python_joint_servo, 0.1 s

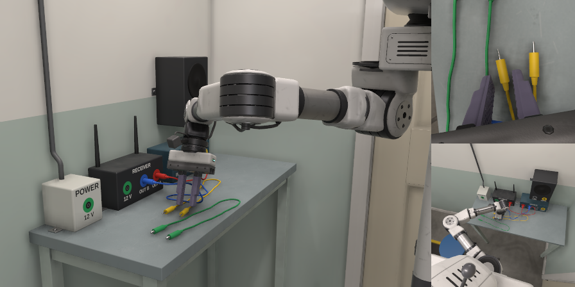R joints -64 99 100 118 -83 -97 -151, 655 133 30, -5 38 -92, 99 13 0, 24. Torso joints 632. Base. Camera 130 992 398, 45 -87 -22, -89 -46 0
arm.servo_j([-1.123, 1.730, 1.740, 2.062, -1.444, -1.693, -2.631])
arm.gripper.move(0.024)
torso.move(0.632)
base.move(0.000, 0.000, 0.000)

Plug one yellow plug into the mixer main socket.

arm.servo_j([-1.130, 1.719, 1.766, 2.060, -1.418, -1.673, -2.626])
